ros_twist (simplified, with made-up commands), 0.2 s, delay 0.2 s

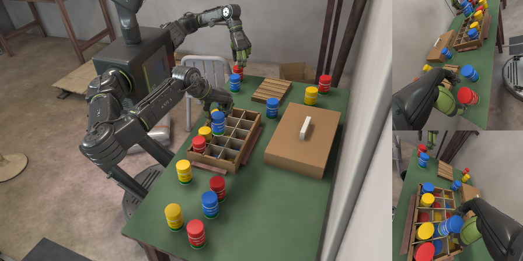R 386 -95 163, 0 0 -100, 54 84 0, 40, tips 15 16 124, 24 70 125, 6 71 125, -10 43 56, -22 42 51. L 286 364 103, 0 0 -100, -67 74 0, 55, tips 15 -12 124, 24 -82 125, 6 -82 125, -10 -40 66, -22 -39 60. Base. Camera 750 -857 821, -39 65 -65, 89 44 -10

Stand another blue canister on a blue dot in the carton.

right_twist: {linear: {x: -0.001, y: 0.001, z: -0.044}, angular: {x: 0.01, y: -0.09, z: 0.00}}
right_gripper: {position: 0.025}
right_thumb: {thumb_x: 0.000, thumb_y: 0.000, thumb_z: 0.000}
right_index: {index_x: 0.000, index_y: 0.000, index_z: 0.000}
right_middle: {middle_x: 0.000, middle_y: 0.000, middle_z: 0.000}
right_ring: {ring_x: 0.000, ring_y: 0.000, ring_z: 0.000}
right_little: {little_x: 0.000, little_y: 0.000, little_z: 0.000}
left_twist: {linear: {x: -0.003, y: 0.002, z: -0.057}, angular: {x: 0.00, y: 0.00, z: 0.00}}
left_gripper: {position: 0.059}
left_thumb: {thumb_x: 0.000, thumb_y: 0.000, thumb_z: 0.000}
left_index: {index_x: 0.000, index_y: 0.000, index_z: 0.000}
left_middle: {middle_x: 0.000, middle_y: 0.000, middle_z: 0.000}
left_ring: {ring_x: 0.000, ring_y: 0.000, ring_z: 0.000}
left_little: {little_x: 0.000, little_y: 0.000, little_z: 0.000}
cmd_vel: {linear: {x: 0.000, y: 0.000}, angular: {z: 0.00}}
